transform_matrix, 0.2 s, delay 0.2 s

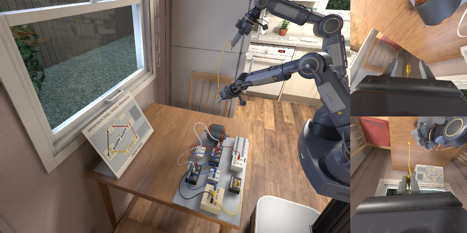R 605 -243 558, 44 11 -89, -26 96 -1, 10. L 604 -187 242, 43 -42 -80, 70 71 0, 60. Base. Camera 495 908 837, 29 -78 -56, -93 -36 2
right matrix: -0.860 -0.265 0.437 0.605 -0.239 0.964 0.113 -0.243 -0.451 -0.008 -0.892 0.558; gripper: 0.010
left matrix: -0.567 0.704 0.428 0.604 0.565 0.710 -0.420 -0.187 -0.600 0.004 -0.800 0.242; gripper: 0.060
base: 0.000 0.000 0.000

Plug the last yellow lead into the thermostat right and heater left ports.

right matrix: -0.859 -0.265 0.437 0.605 -0.239 0.964 0.113 -0.243 -0.452 -0.007 -0.892 0.558; gripper: 0.000
left matrix: -0.504 0.703 0.503 0.622 0.515 0.711 -0.478 -0.202 -0.694 0.018 -0.720 0.240; gripper: 0.029
